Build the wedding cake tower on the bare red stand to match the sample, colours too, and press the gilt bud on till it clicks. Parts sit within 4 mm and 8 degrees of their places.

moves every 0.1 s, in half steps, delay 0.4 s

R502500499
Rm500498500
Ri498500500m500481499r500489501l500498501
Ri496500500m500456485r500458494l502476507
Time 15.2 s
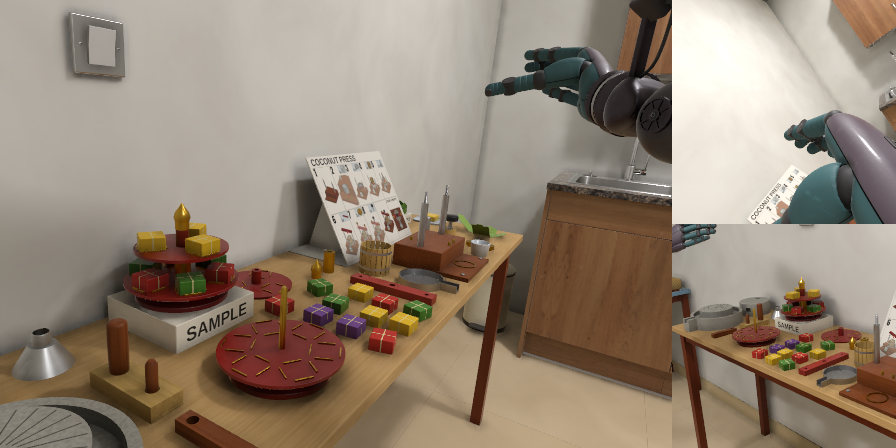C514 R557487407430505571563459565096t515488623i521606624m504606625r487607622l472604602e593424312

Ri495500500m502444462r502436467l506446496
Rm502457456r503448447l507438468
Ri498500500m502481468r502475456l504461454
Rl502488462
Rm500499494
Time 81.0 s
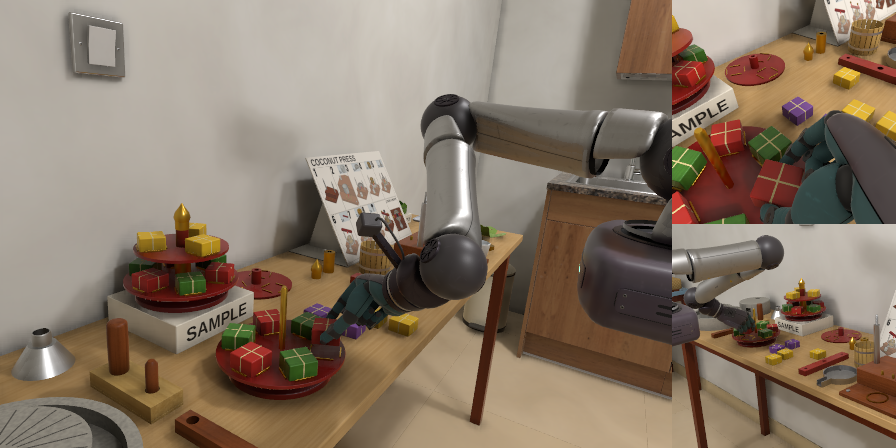C514 R502582406436576505507500600023t514519624i514570625m507545563r490543556l478542551e550505452

R504514501
R504510501
hold
hold
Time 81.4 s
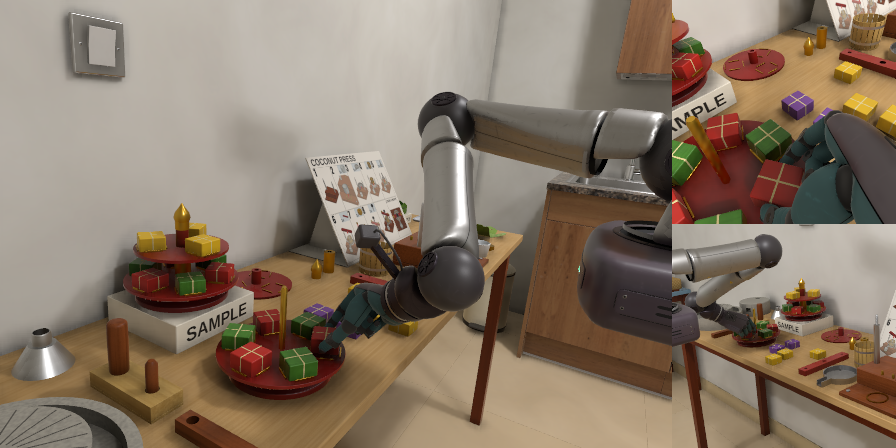C514 R502586407436576505507500600023t514519624i514570625m507545563r490543556l478542551e548505450

hold
R502498500t500509498i502491498
Rt500503500i501497500
R502496500t500499500i500501500
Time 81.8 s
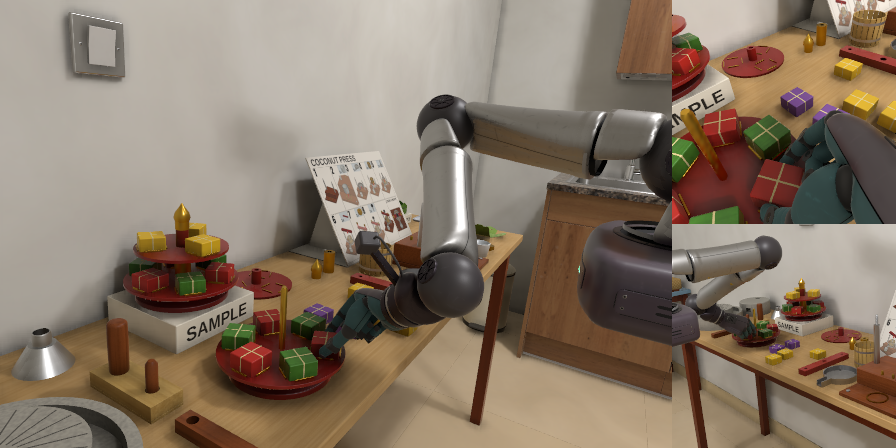C514 R502587407436576505507500600023t515519624i514570625m507545563r490543556l478542551e548506450

Rt500497500i499503500
R502494500t500495500i499505500
R502492500t500493500i500509500m500499505r500498504l501498503
R502480500t501496500m500498507l500499503
R501470504500504500500t501499500i501504500m500498508r500498507l501498505
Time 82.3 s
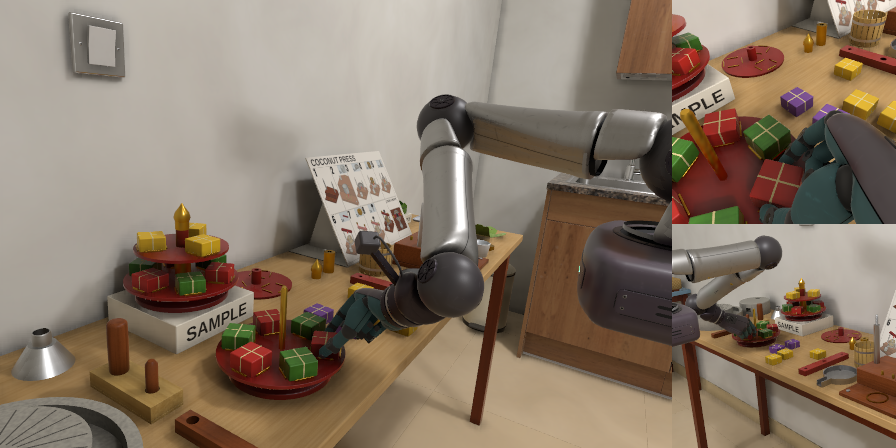C514 R502587407436577505507500600025t515518624i515571626m507545563r490543556l478542551e548506450

R502464517500514500500m499500506l500499503e502464499
R503464536500524500500t500501500m499501504r500500503e505458497
R503466569500534500500r500500502l500500502e521450516
R503468600500538500500m500500502r500500502e543456536
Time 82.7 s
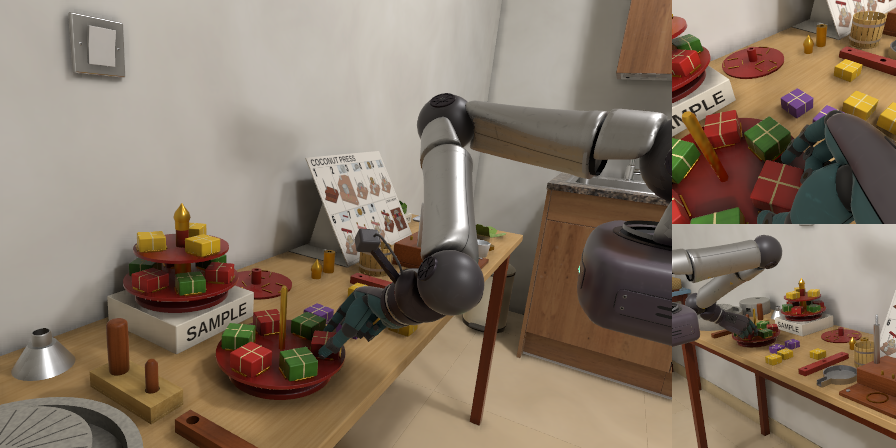C514 R502586407436577505507500600035t515512624i514580626m507543568r490541559l478541553e548504450

R503472627500536500500e563460551
R504476639500534500500r500500502l500500502e576466559
R504480646500534500500
R504482646500538502500r500499501
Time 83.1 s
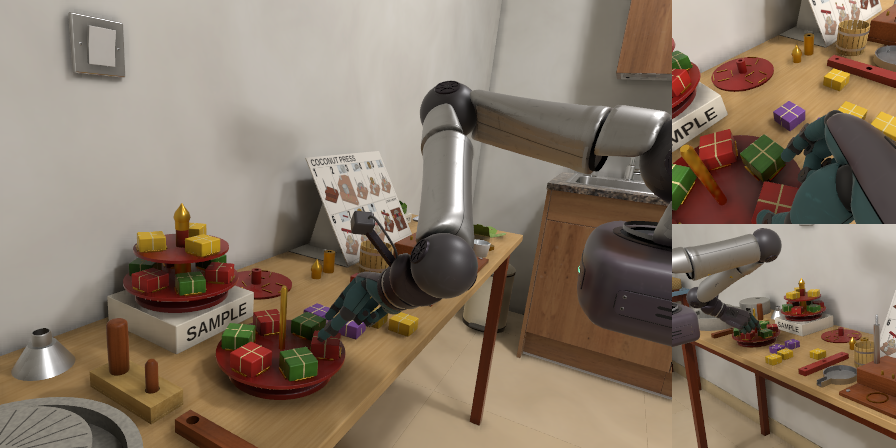C514 R502581413437577513520500598034t515513624i515580626m506544573r490541563l478540557e551498452

R504482646500542500500l501499501
R504482646500544500500
R504482647500544500500e552492530
R504482647500544500500e545498526
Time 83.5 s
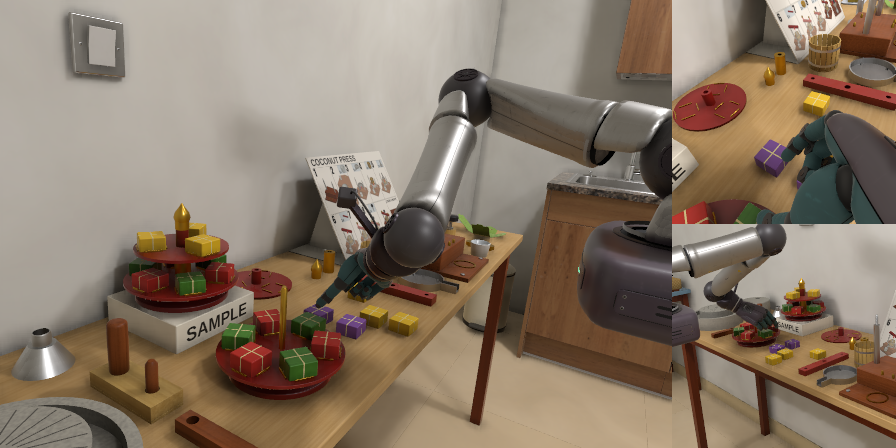C514 R502577435441577524538500593034t515513624i515580626m506543574r490541566l478540559e562493460

R504484647502544500500e538502522
R504484646502542500500e527504515
R502484645502540500500e525508515
R502484647500540500500
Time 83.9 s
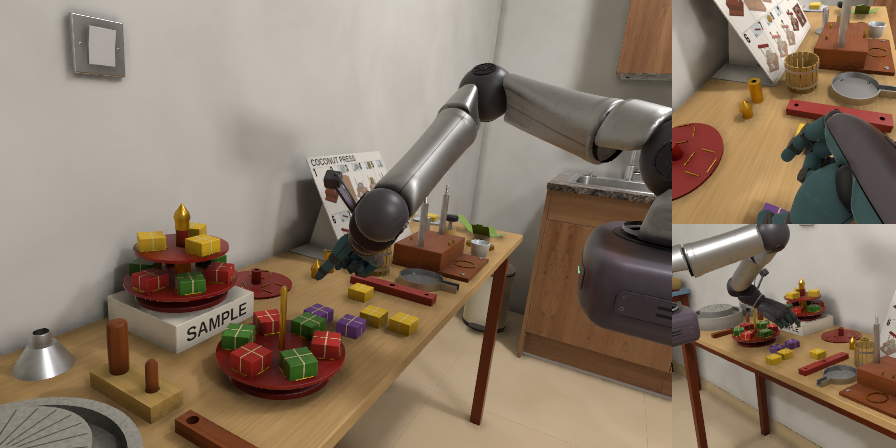C514 R502575458448577537558500582034t515513624i515580626m506543574r490540566l479539560e570491465

R502486647500538502500
R502492645500538502500
R502500637500540500500
R501512624500542500500
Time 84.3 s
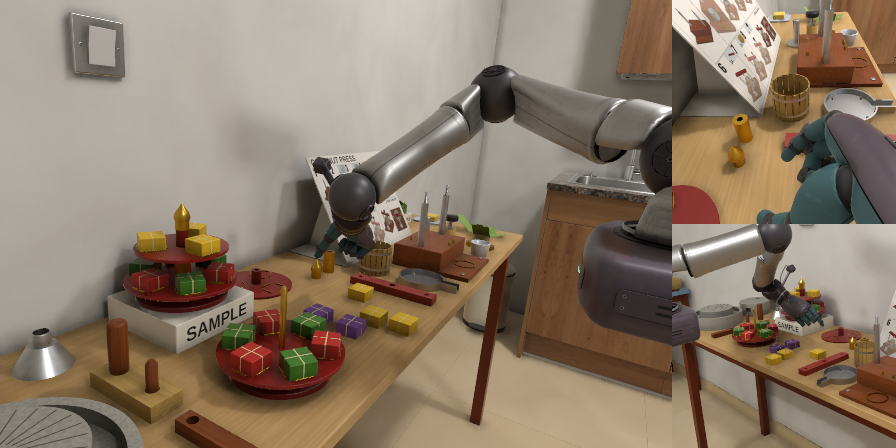C514 R503573478456577547573500569034t515513624i515580626m506543574r490540566l479539560e574491467

R500526591500542500500
R500538558502540500500
R501548527502532500500
R501550511502524500500
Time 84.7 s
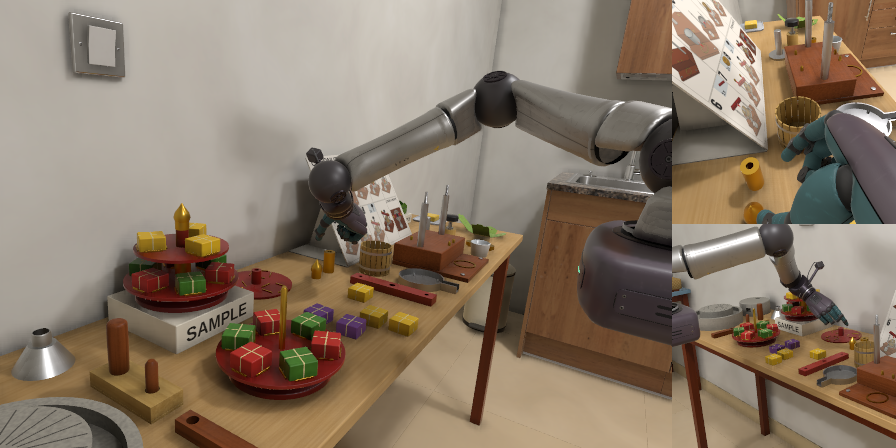C514 R503572503468577556587500550034t515513624i515580626m506543574r490540566l479539560e573495468

R501538502
R502522499500508500500
hold
R502502499
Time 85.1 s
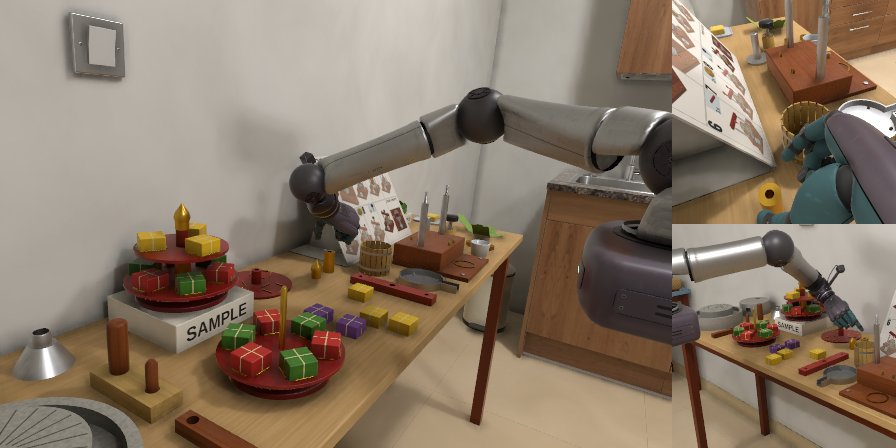C514 R503578513480577561595500531034t515513624i515580626m506543574r490540566l479539560e567504465

hold
hold
R501508502
R500518506t500505500i500495500m500500499l500500499
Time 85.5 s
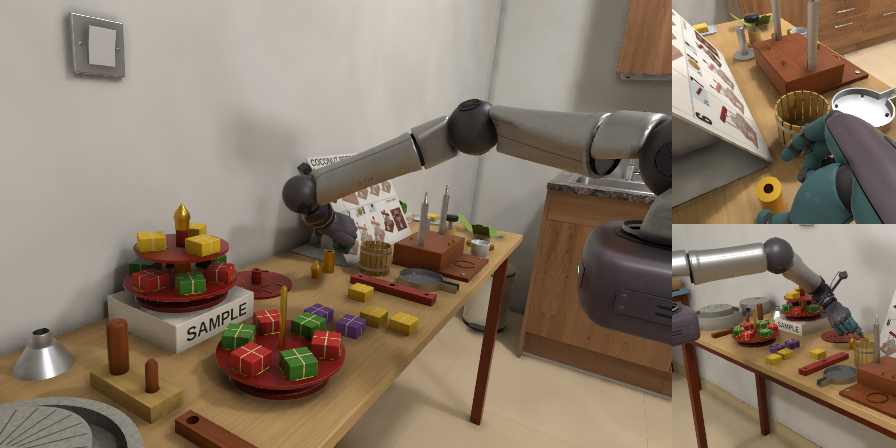C514 R503582513483577562596500527034t515513624i515580626m506543574r490540566l479539560e565506464

R499532512t500503500i500497500m500501500l500501500
R498540516t500505500i500496500m500500499
R498540516t500501500i500500499m500500501l500500501
R499534512i500500499
R500522508t500499500i500501500
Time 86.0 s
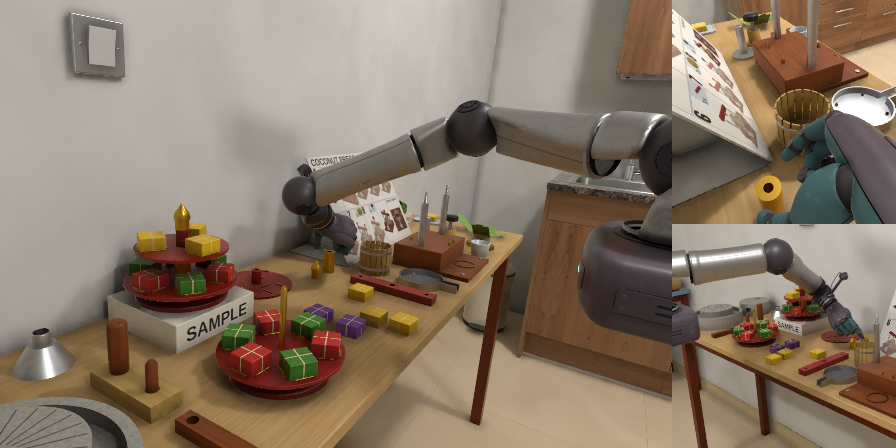C514 R503583514483577562596500526031t515515624i515578626m506543574r490540566l479539559e564508464

hold
hold
hold
hold
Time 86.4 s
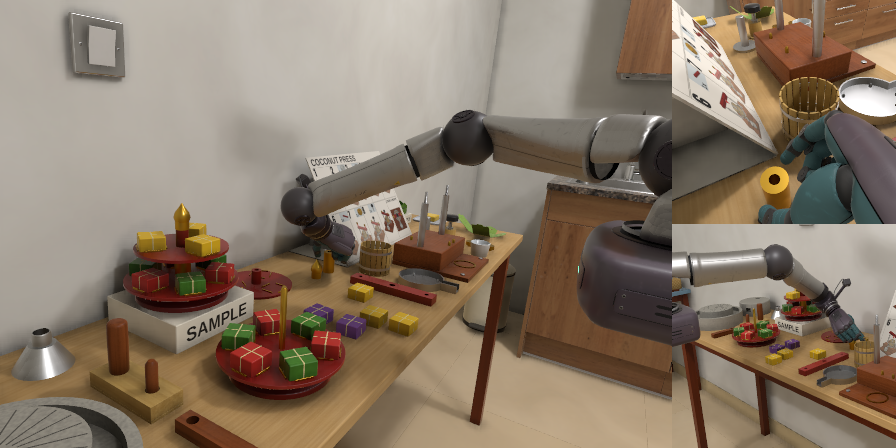C514 R503589516483577562596500526028t515517624i515577625m506543575r490540566l479539560e563513463

Rt500505500i500495500
hold
Rt500505500i500495500
Rt500504500i500495500
Rt500504500i500495500
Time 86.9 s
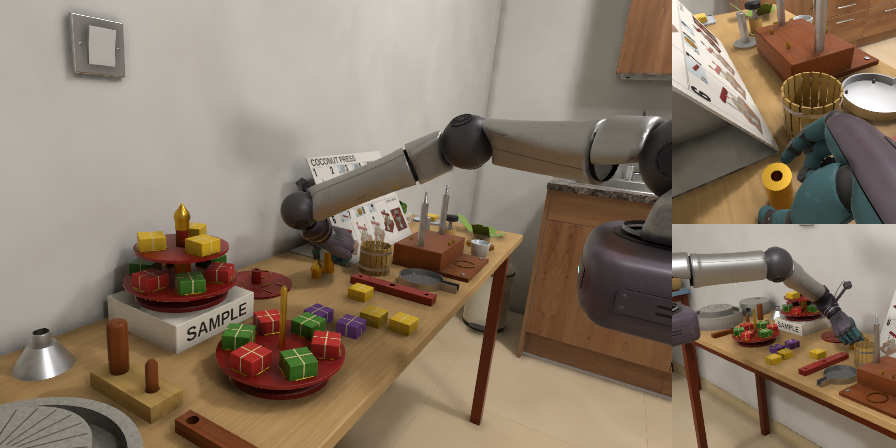C514 R503591517483577562596500527028t515517624i515577625m506543575r490540566l479539560e562513463

Rt500504500i500495500
Rt500504500i500495500
Rt500505500i500495500
Ri500495500
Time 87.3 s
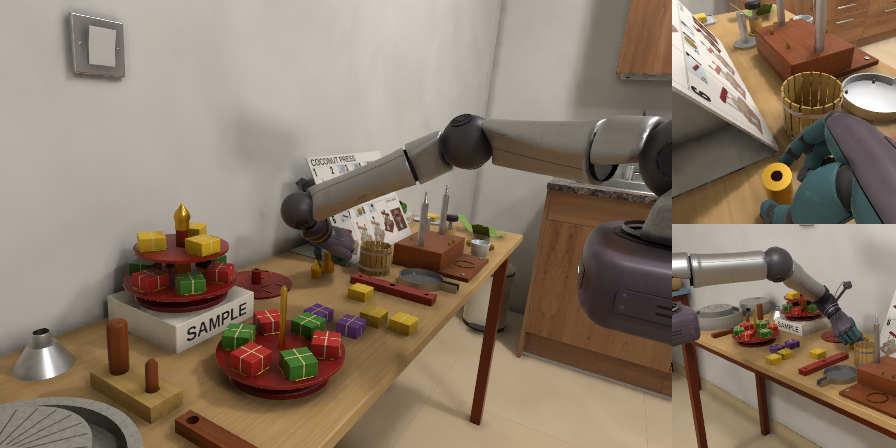C514 R503591517483577562596500527019t515523625i515571626m506543575r490540566l479539560e562513463

Rt499500500
Rt500504499i501495499m500500499l500500499
Rt500509497i501492497m500500497r500500497l500500497
R502490499t501510497l501500497
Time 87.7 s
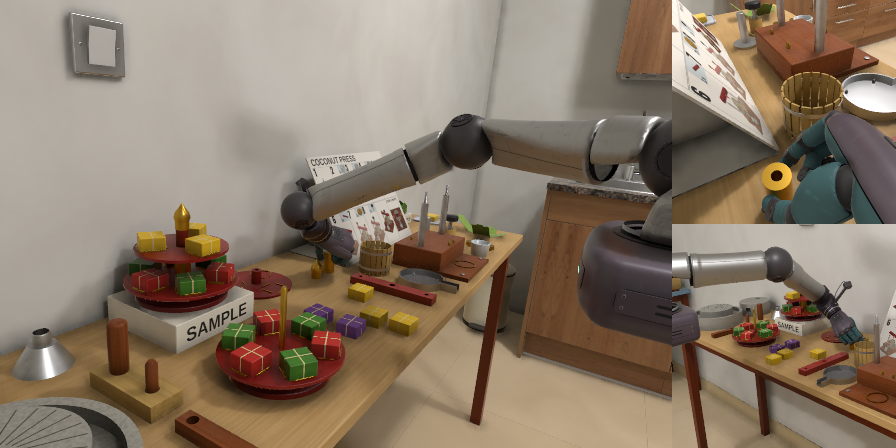C514 R503590517483577562596500527013t516527625i515566626m506543575r490540566l479539560e562513463

R502472499t501511498i501491498m500500497r500500497
R502448499500496500500m500500497r500500497l501501497
R502426499500488500500t500509498m500500497r500500497e529450518
R501414488500478500500m500500497r500500497e544436523
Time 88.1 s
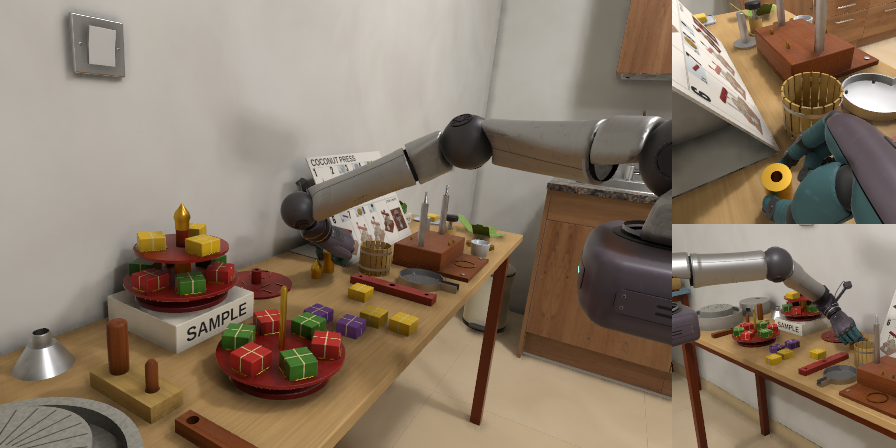C514 R503590517483577562596500527012t515527624i516565625m506543573r490540564l479539558e562513463

R500406467500466500500i501490497m500500497r500500497l500500498
R495410437500460500500
R491420407500460500500m500500497r500501497l500500498
R486436385500462500500
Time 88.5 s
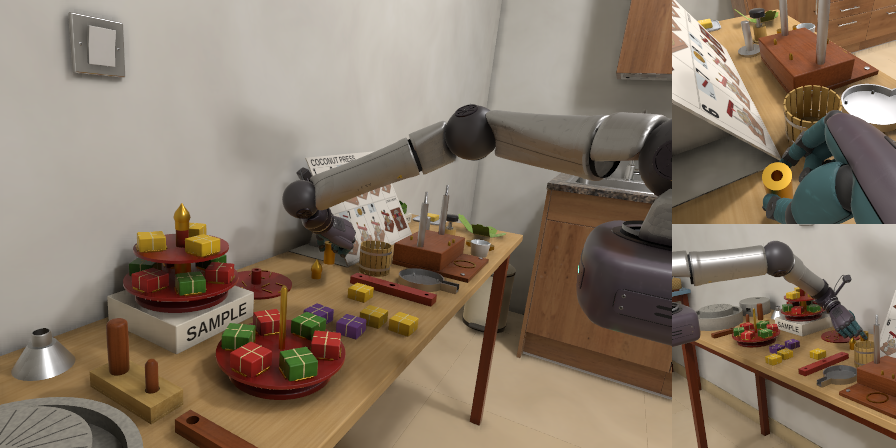C514 R503583517481577561596500530011t515528624i516565626m506544569r491540561l479540555e564509464

R483450372500468500500t501510498i501492498m500500497l500501498
R485460366500470500500e499460489
R484466362500468500500m500501498r499501499
R484470362500466500500
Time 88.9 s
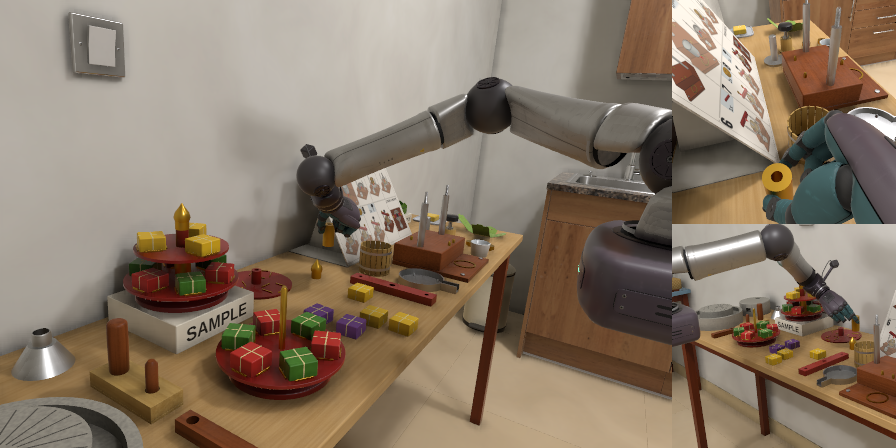C514 R501569505468577556587500550012t515527624i515564625m506544566r491540557l479540553e573493467

R482470361500466500500
R482472361500466500500r500502499l500501499
R482472361500466500500e471480476
R482474361500466500500e469484476
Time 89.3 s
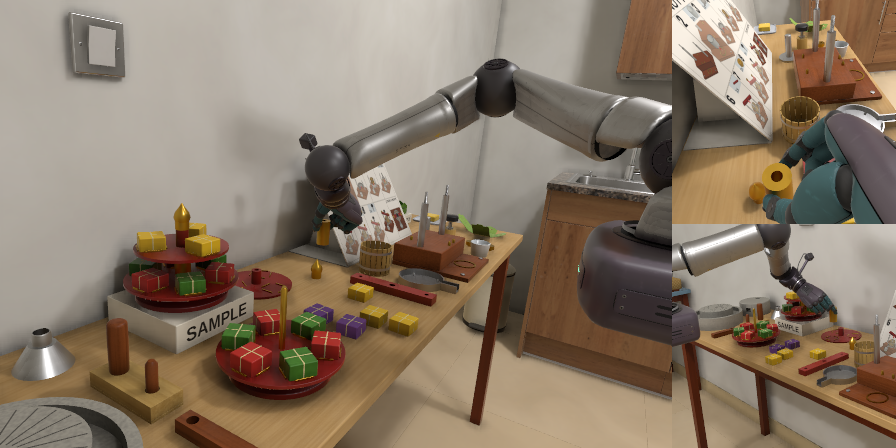C514 R498564486460577550578500562012t515528624i515564625m506544563r490541556l479541551e573488466

R482474361500464500500e466486473
R482472361500468500500e457480464
R482472361500472500500e446462445
R480472361e435448424
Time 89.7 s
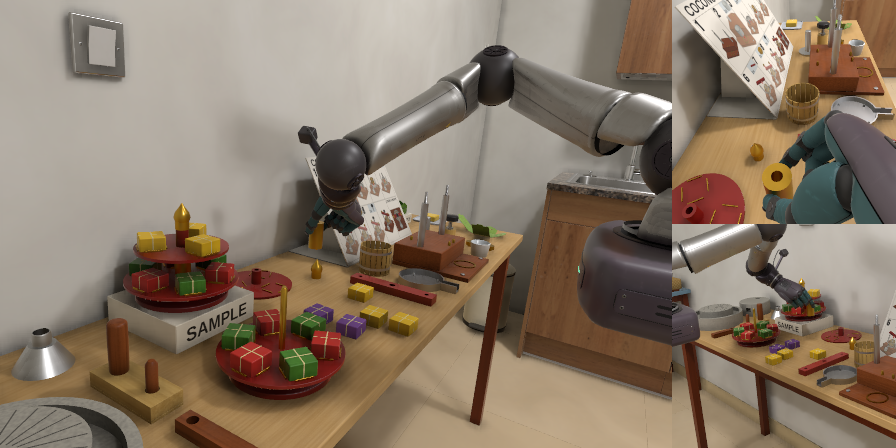C514 R494559462451577541564500577012t515528624i515564625m506545563r490543555l478542550e569483462

R480474361500488500500e427442405
R480474359e427440391
R482476361e429446383
R482482369e436456385
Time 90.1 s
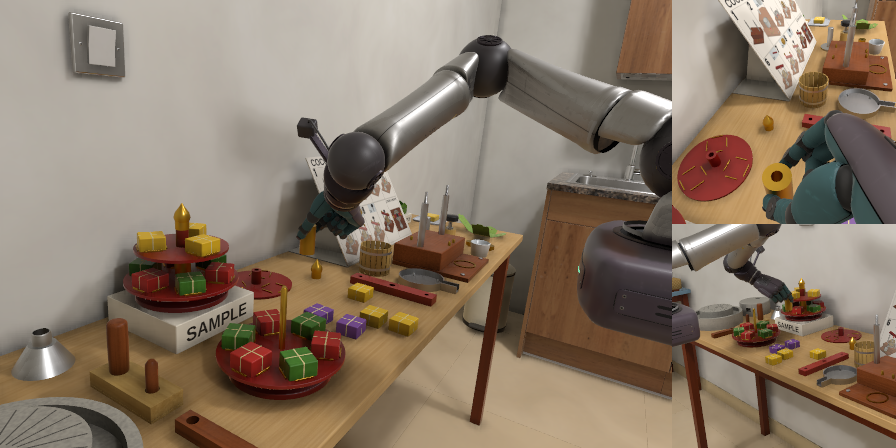C514 R491555443445576534552500585012t515528624i515564625m506545563r490543555l478542550e563480457

R484490383e446464389
R488502408e457478409
R494520441e466496438
R497526470
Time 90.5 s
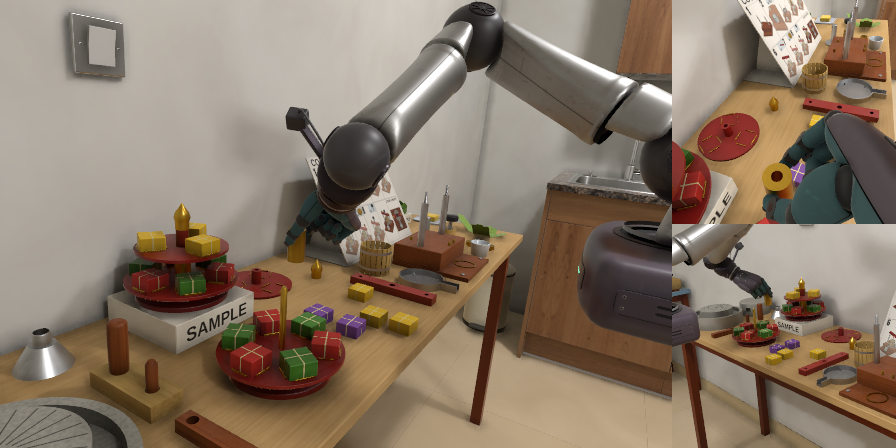C514 R487552421444576532549499587012t515528624i515564625m506545563r490543555l478542550e552472442

hold
hold
R502502499
hold
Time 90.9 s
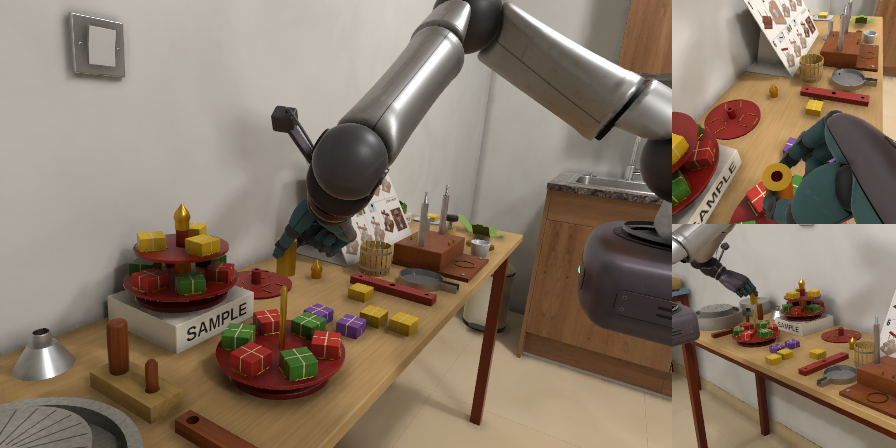C514 R485553407444577532549499587012t515528624i515564625m506545563r490543555l478542550e544468425

hold
hold
R504502501
R503506503
R503508503
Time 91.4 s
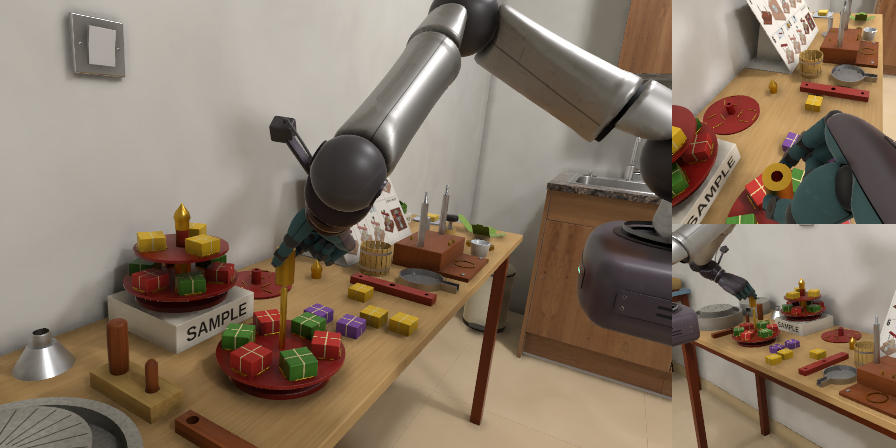C514 R485555407444577532549500587012t515528624i515564625m506545563r490543555l478542550e543469425

R503508503
R504510501
R502512500
R502518500
R502524500
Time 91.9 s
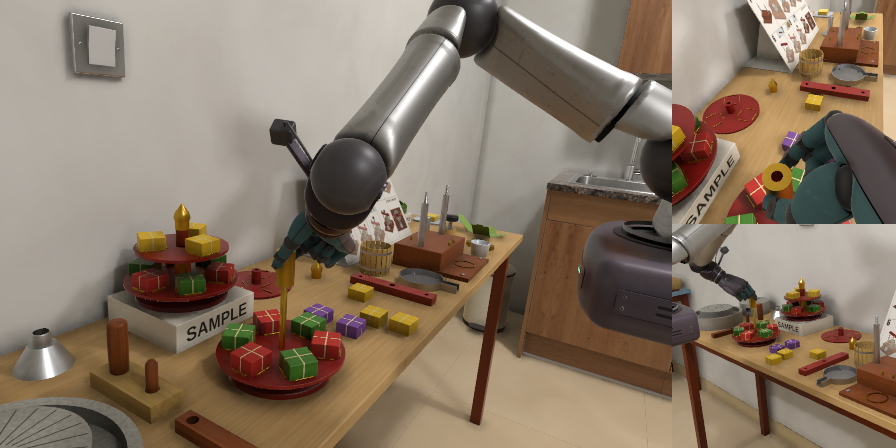C514 R485556407444577532549500587012t515528624i515564625m506545563r490543555l478542550e543469425

R504534501
R504546501
R504558501
R502568500
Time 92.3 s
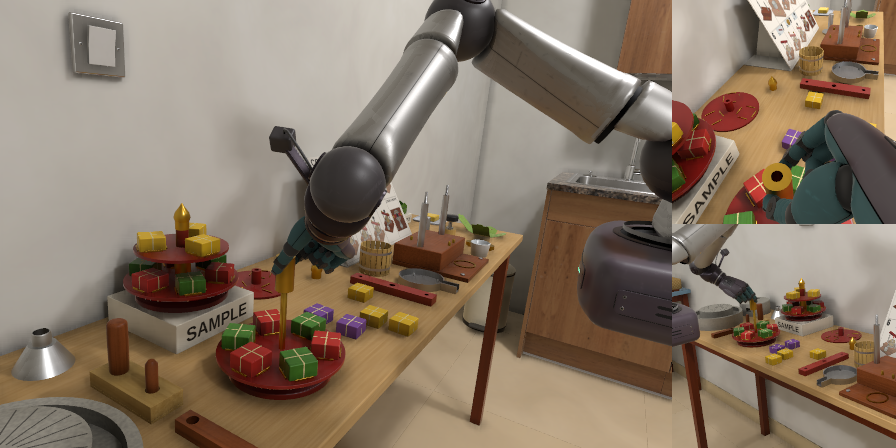C514 R485558407444577532549500587012t515528624i515564625m506545563r490543555l478542550e542470425

R502572500
R502570500
R504564501
R504556501
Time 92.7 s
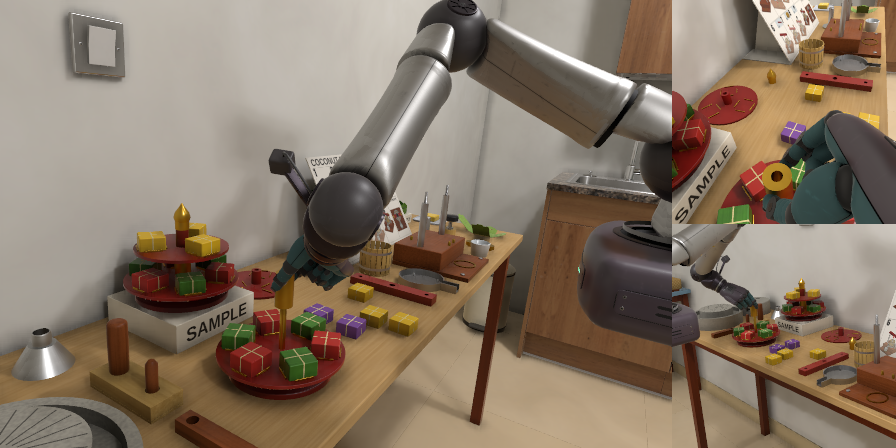C514 R485567407444577532549499587012t515528624i515564625m506545563r490543555l478542550e538476424

R504544501
R502532499e490530499
R502520500
hold
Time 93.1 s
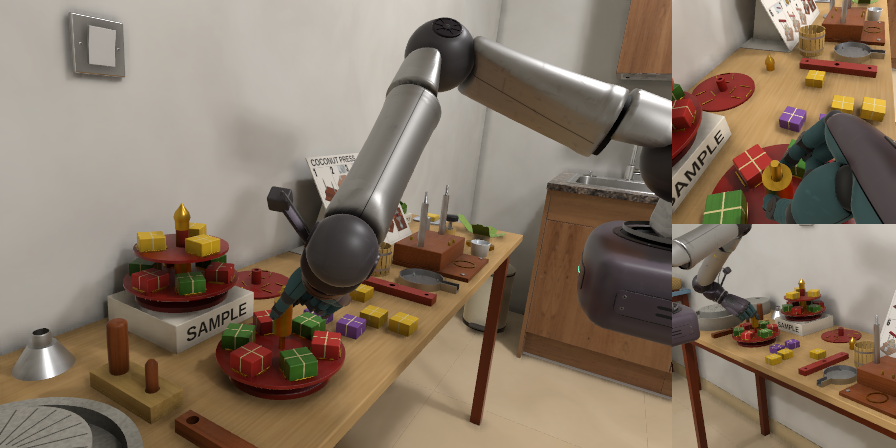C514 R485576407444577532549499587012t515528624i515564625m506545563r490543555l478542550e536481423

hold
hold
hold
Rt500505499i500496499
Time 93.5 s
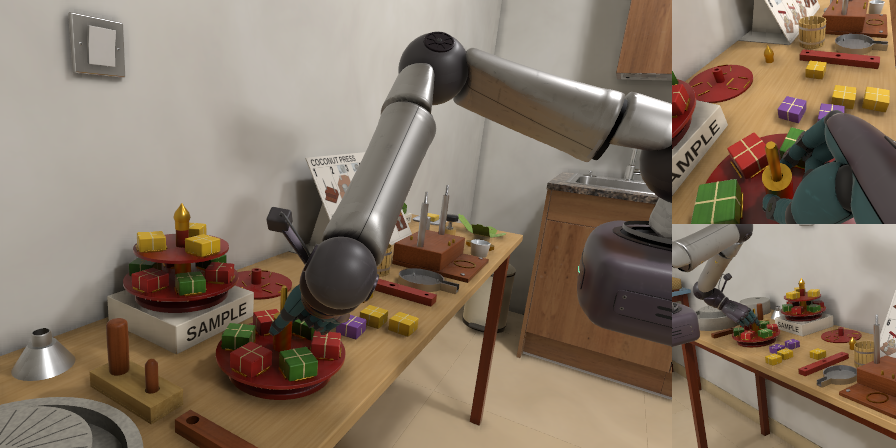C514 R485582407444577532549500587012t515528624i515564625m506545563r490543555l478542550e534486422

R504496501t499500500i500499500
Rt500498500i500502500
Rt500496500i500504500
R502496500t500492500i500509500m500500502r500499502l500499501
R502492500m500499505r500498506l501498505
R500480500t500496500i500505500m500500506r500499504l500498504
R500462500m500500506r500497504l501498504
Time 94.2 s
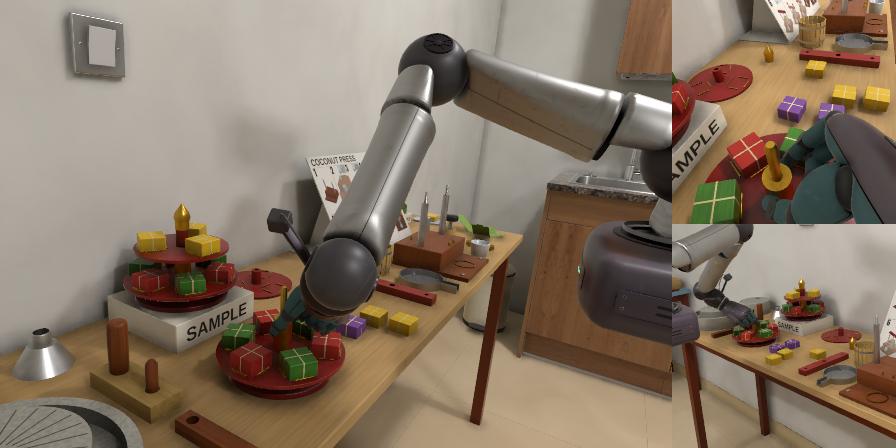C514 R485582407444577532549500587015t515526625i515566626m506545563r490543555l478542550e534487423

R500436500500498500500m500500506r500499505l500499504
R501414504500494500500
R498400524500488500500l500501503
R493398550500484500500m500500502r500500502l501500502
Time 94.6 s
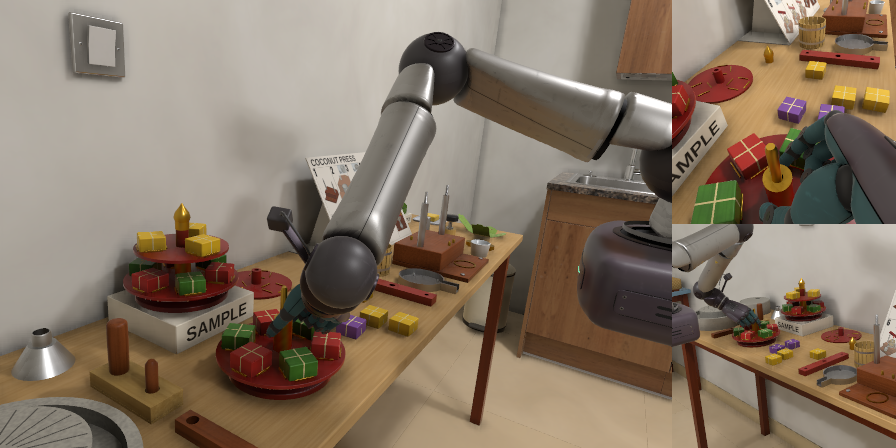C514 R485580407444577532549500587025t515519625i515574626m506544568r490541560l478540554e534485423

R485426585500482502500
R477462614500482502500e565460570
R473502631500484500500
R471526639500486500500
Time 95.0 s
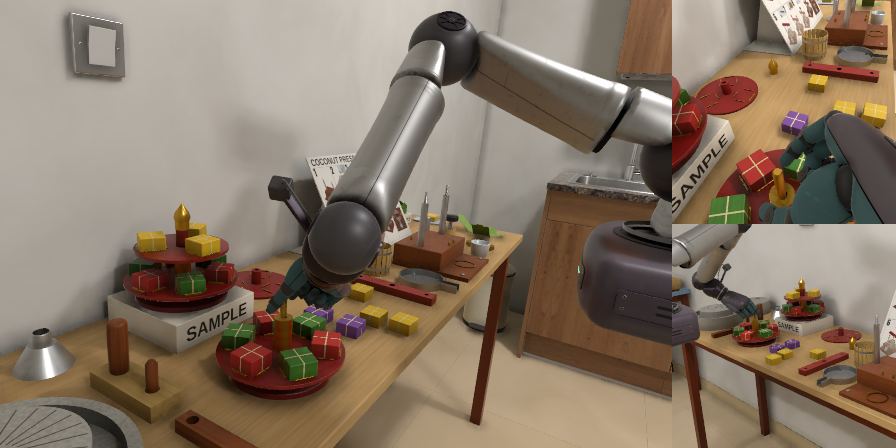C514 R485568408443577530546500589025t515519625i515574626m506544573r490540565l478539558e540474426

R473540640500488500500
R473546640500488500500
R473548640500486502500
R473550640500486502500
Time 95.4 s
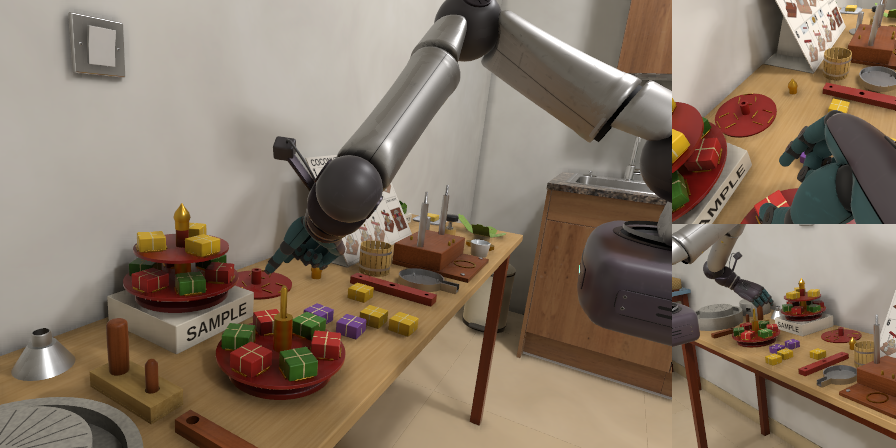C514 R481562425440577524538500593025t515519625i515574626m506544574r490540566l479539559e549469437

R473550640500486500500
R473550640500488500500e526546552
R473550638500488500500
R472550635500488502500
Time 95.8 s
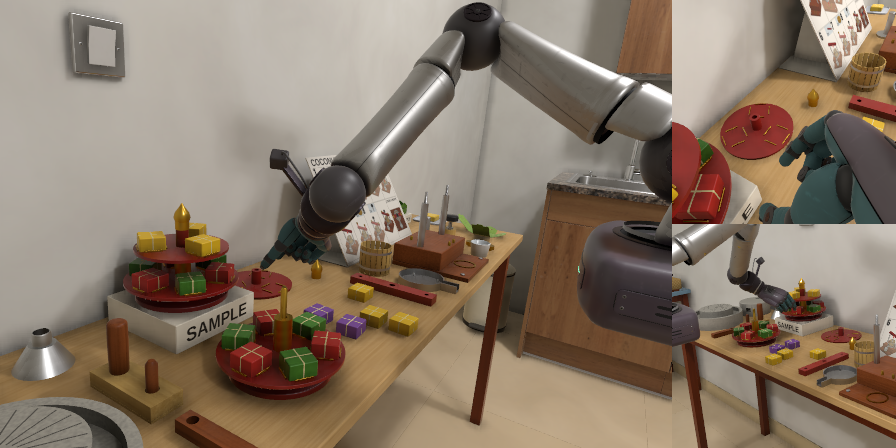C514 R476569443439577520532500595025t515519625i515574626m506544574r490540566l479539559e553472443

R474546626501488502500
R478540612502488500500
R483532593
R488524571500494500500
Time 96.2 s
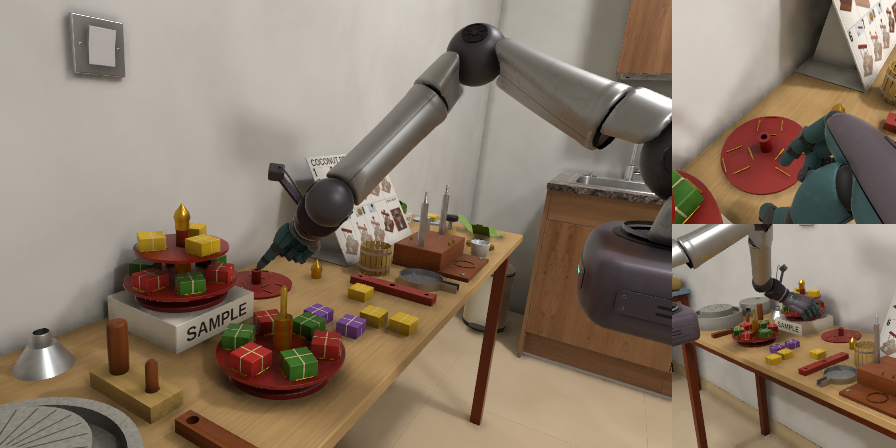C514 R471577464438577516525501597025t515519625i515574626m506544574r490540566l479539559e558478451

R493516546
hold
hold
hold
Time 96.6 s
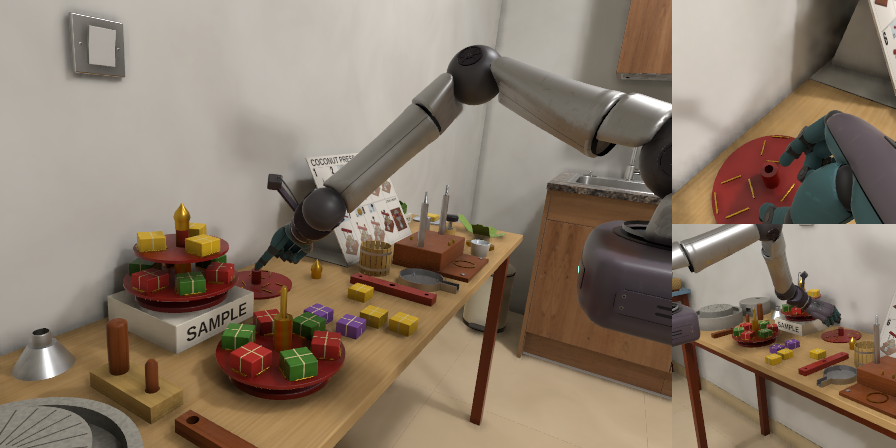C514 R467584484437577512519500598025t515519625i515574626m506544574r490540566l479539559e560486457

hold
R498508500
R496516501
R489528501500498500500
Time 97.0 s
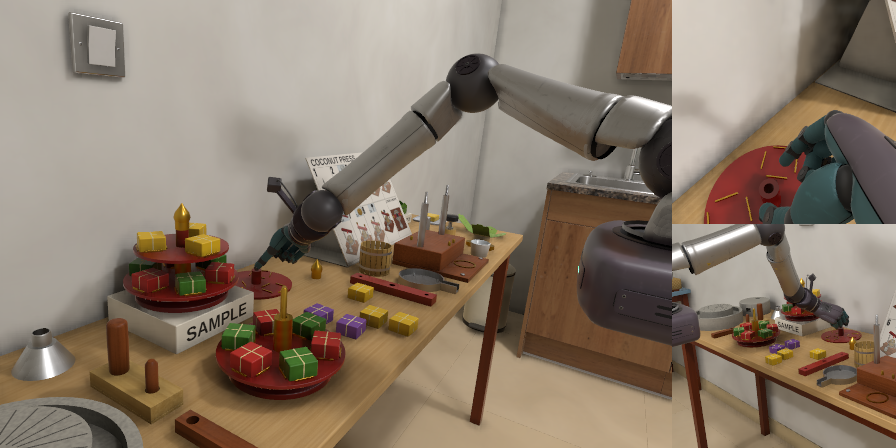C514 R466586488437577511518500598025t515519625i515574626m506544574r490540566l479539559e560488458

R487534503
R487534501
R489528501
R494518500
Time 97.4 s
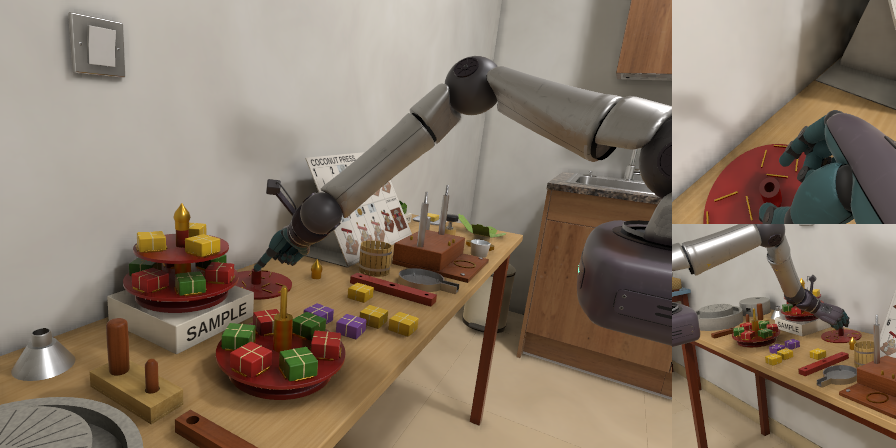C514 R465588488437577511518500598025t515519625i515574626m506544574r490540566l479539559e559489457

hold
hold
hold
hold
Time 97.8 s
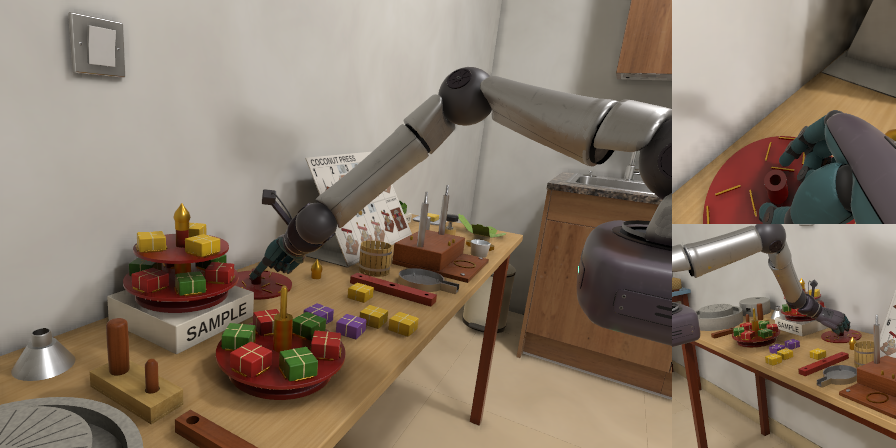C514 R463592489437577511517500599025t515519625i515574626m506544574r490540566l479539559e557493457

Rt500506500i500494500
hold
Rt500506500i500494500
Rt500505500i500494500
Rt500505500i500494500
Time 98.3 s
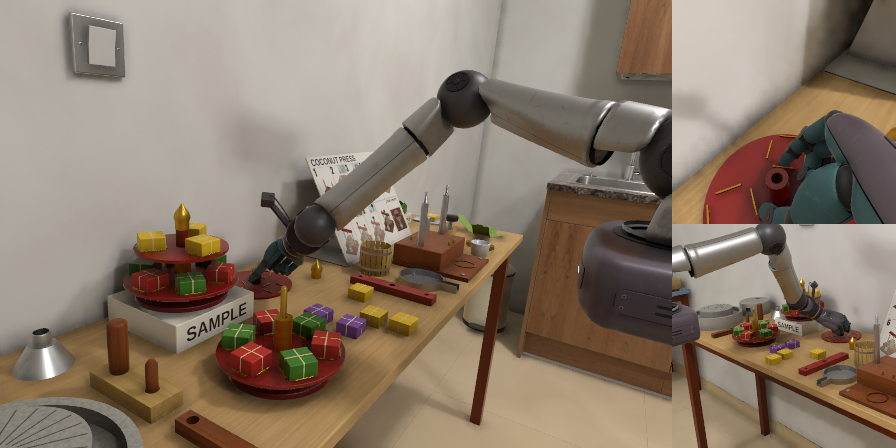C514 R463593489437577511517500599025t515519625i515574626m506544574r490540566l479539559e557494457

Rt499505500i500493500
Rt500505500i501493500
Rt500505500i501493500
Rt500503499i500496499
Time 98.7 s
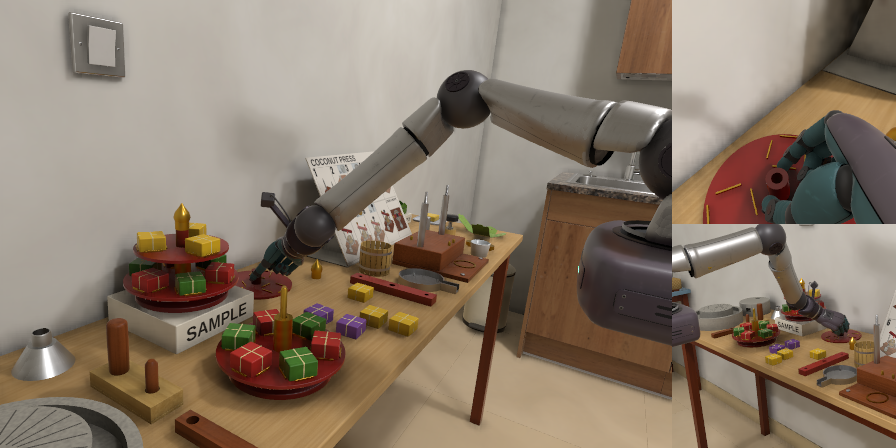C514 R463593489437577511517500599012t515527625i515565626m506544574r490540566l479539559e557494457

Rt501508497i501492497m500500498r500501498l500500498
Rt501510497i502490496m500500497r500500497l500500497
Ri502491497l501500497
R502488500t501511497i502490497m500500497r500500497l501501497
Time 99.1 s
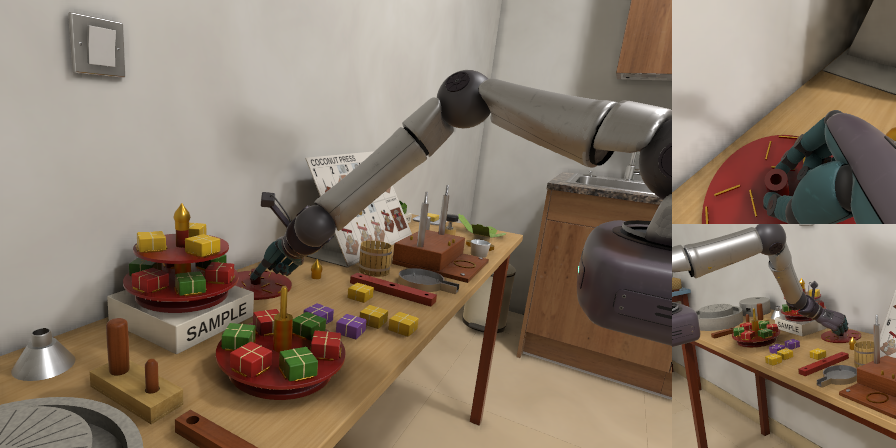C514 R463593489437577511517500599008t515530625i516562627m506544574r490540566l479539559e557494457

R502470500i501490497m500500497r500500497
R502446500m500500497l500500498
R502422499m500500497r500500497l500500498e518450501
R506400493e527432499
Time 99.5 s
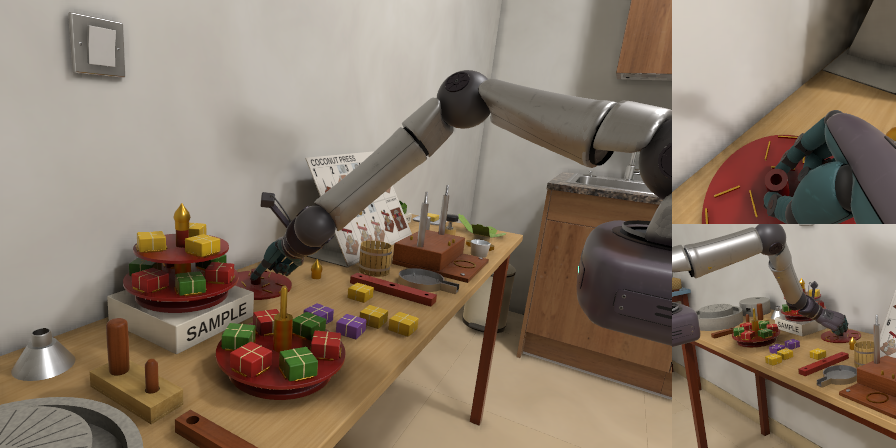C514 R463593489437577511517500599007t515530624i516561626m506544571r490540563l479539556e557494457

R512382485t501510498m500500497r500501497l500501498e534416494
R525378465500502500500e538404487
R544388439m500500497r499501498l500501498
R561410414
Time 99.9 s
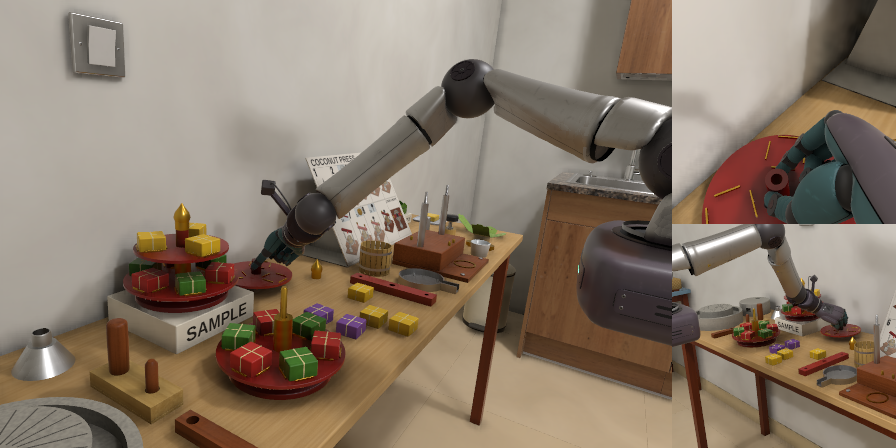C514 R463584489437577511517500599007t515530624i516561626m507544568r491540559l479540554e559487457

R572434397m500500497r499501499l500501499
R579454386
R578466380e521442472
R571474374500502500500m500501499r500502499
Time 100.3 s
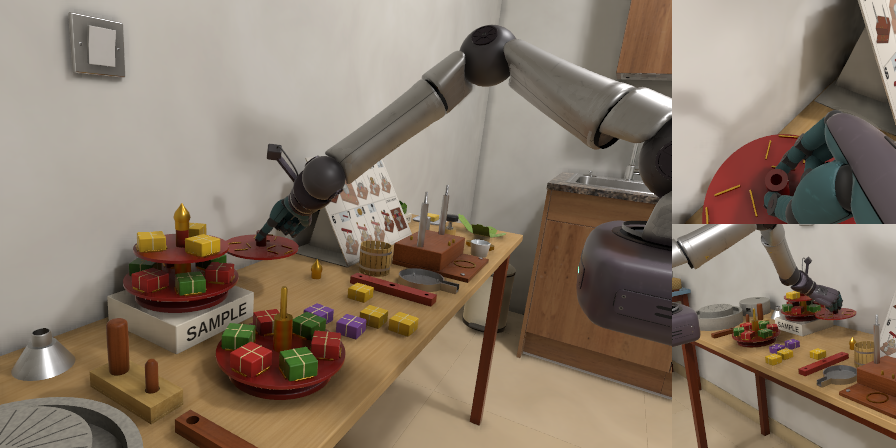C514 R467568483437577511518500598007t515530625i516561626m507544565r490541557l479541552e564476455

R563476367
R552478362
R540478358
R527478354
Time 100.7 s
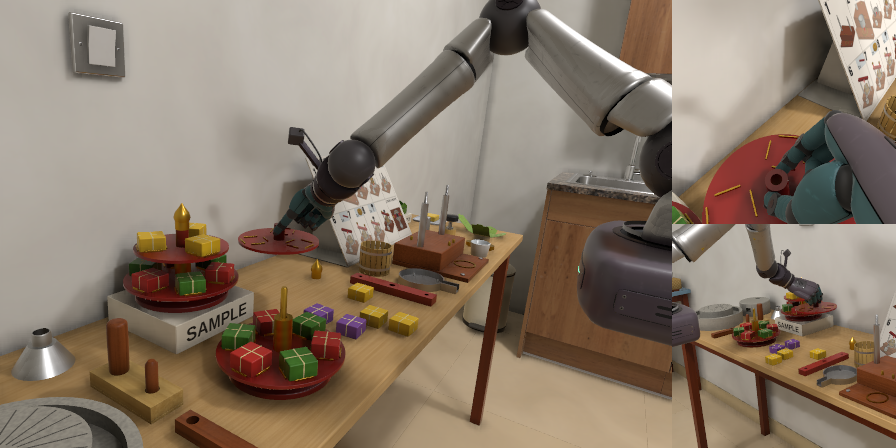C514 R480560464437577512518500598008t515530625i516561626m507544563r490542556l478541551e570461450

R515478353e453494449
R505478353e445502447
R498480355500502500500
R496486363
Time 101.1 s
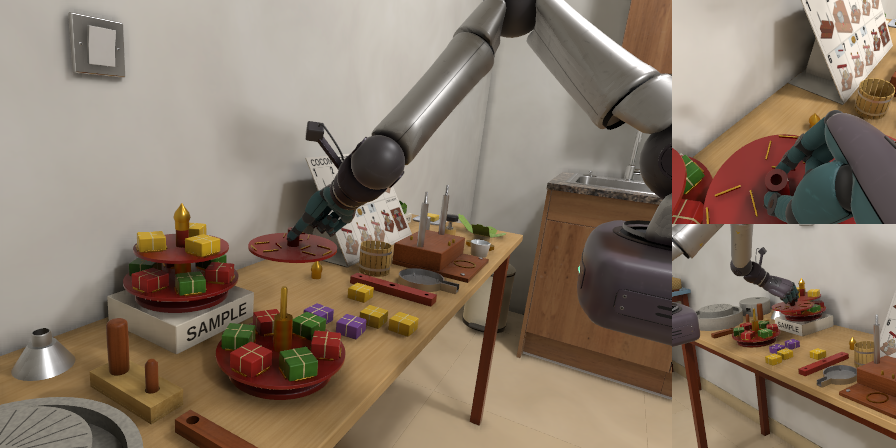C514 R486557445437577512519500598008t515530625i516561626m507545562r490543556l478542551e568457445

R494494377
R496508402
R499524438
R500528467
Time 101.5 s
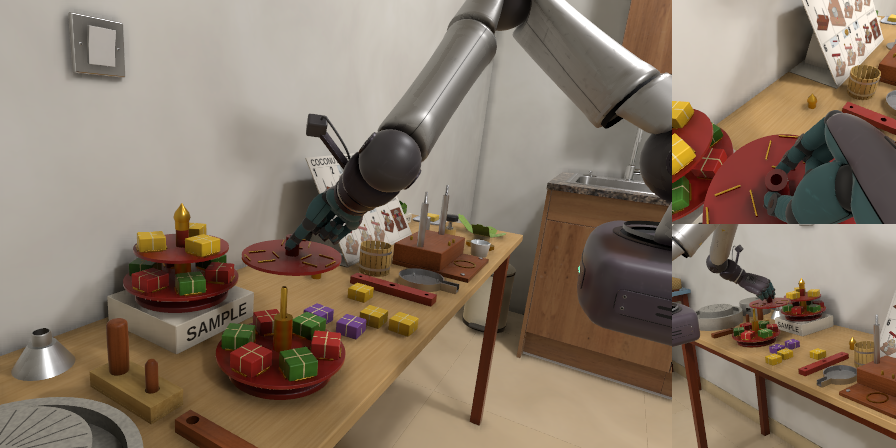C514 R486553420437577513520500598008t515530625i516561626m507545562r490543556l478542551e558457434

R503522488
hold
hold
hold
